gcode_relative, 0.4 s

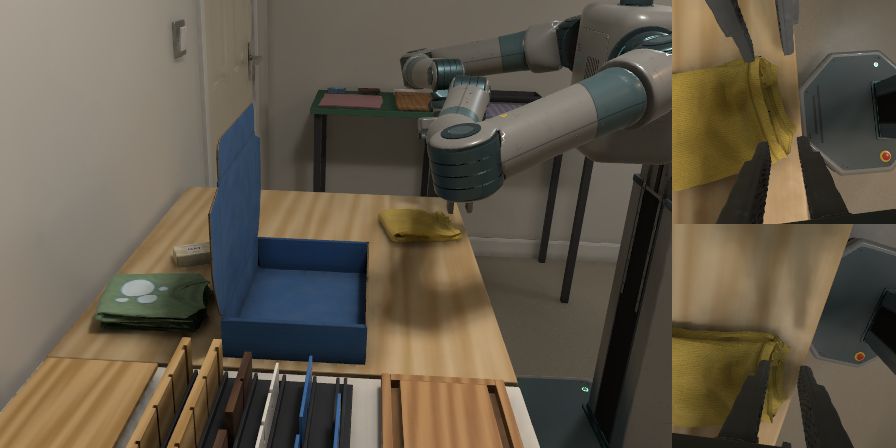R 379 -55 78, -9 23 -97, -99 -11 7, 30. L 369 60 78, -5 -24 -97, -100 -7 7, 29. Base. Camera 581 1382 557, 4 -93 -37, -100 -5 3

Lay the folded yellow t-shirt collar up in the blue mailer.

T1 G91 G1 X1.7 Y1.0 Z5.6 A0.0 B0.4 C-0.1 S30.3
T2 G91 G1 X2.2 Y0.9 Z6.0
